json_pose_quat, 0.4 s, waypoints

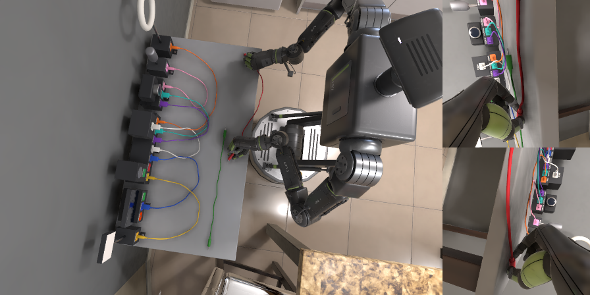R 373 -266 11, 62 -53 -58, 67 74 4, 6, tips 14 32 124, 16 62 125, 6 43 74, -10 40 66, -21 39 60. L 382 191 10, 42 69 -59, -87 49 -4, 0, tips 14 -36 123, 16 -59 124, 7 -44 70, -10 -40 62, -21 -40 55. Base. Camera 417 319 1131, 2 -14 -99, -99 -15 1
{"right": {"position": [0.373, -0.266, 0.011], "rotation": [0.434, 0.328, 0.826, -0.147], "gripper": 0.006, "thumb": [0.014, 0.032, 0.124], "index": [0.016, 0.062, 0.125], "middle": [0.006, 0.043, 0.074], "ring": [-0.010, 0.040, 0.066], "little": [-0.021, 0.039, 0.060]}, "left": {"position": [0.382, 0.191, 0.010], "rotation": [0.402, -0.457, 0.764, 0.212], "gripper": 0.000, "thumb": [0.014, -0.036, 0.123], "index": [0.016, -0.059, 0.124], "middle": [0.007, -0.044, 0.070], "ring": [-0.010, -0.040, 0.062], "little": [-0.021, -0.040, 0.055]}, "base": [0.000, 0.000, 0.000]}

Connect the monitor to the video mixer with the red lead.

{"right": {"position": [0.374, -0.265, 0.007], "rotation": [0.431, 0.328, 0.828, -0.147], "gripper": 0.000, "thumb": [0.015, 0.038, 0.124], "index": [0.016, 0.051, 0.126]}, "left": {"position": [0.381, 0.191, 0.007], "rotation": [0.400, -0.457, 0.765, 0.213], "thumb": [0.016, -0.044, 0.121], "index": [0.017, -0.053, 0.122], "middle": [0.007, -0.044, 0.064], "ring": [-0.010, -0.041, 0.058], "little": [-0.021, -0.040, 0.053]}}
